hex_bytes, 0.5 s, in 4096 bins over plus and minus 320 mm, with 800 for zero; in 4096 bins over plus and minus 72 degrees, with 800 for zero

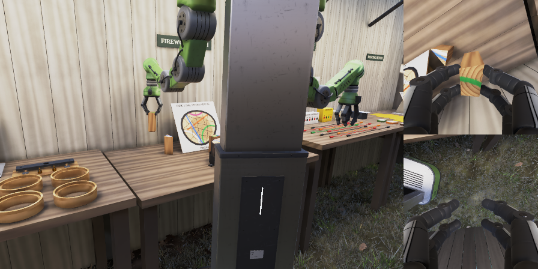R 718 234 1230, 0 100 0, 89 0 45, 33, tips 19 -25 147, 18 25 146, -18 25 147, -18 -25 146. L -276 239 1428, -1 100 1, -100 -1 -3, 30, tips 19 23 146, 18 -22 146, -18 -21 146, -18 21 146. Base. Camera 484, 1 25 97, 100 -2 0

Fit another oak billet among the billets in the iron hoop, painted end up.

7FF802801800800800BBC80080080080080080080080080080080080091F4807E4802802A15E19800800800800800800800800800800800800800800800
